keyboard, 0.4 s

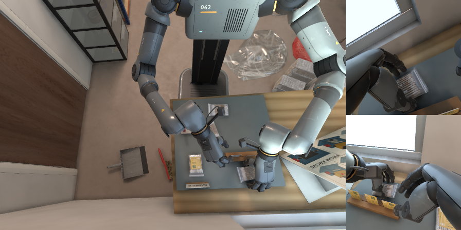R 150 669 96, 61 79 3, 4 0 -100, 26, tips 17 26 124, 25 68 125, 6 68 125, -13 40 67. L 245 753 20, -16 99 -3, -15 0 99, 61, tips 17 -8 124, 27 -86 124, 6 -86 125, -16 -87 121. Base. Camera 786, -7 94 34, 100 7 0

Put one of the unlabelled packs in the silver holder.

L> f2
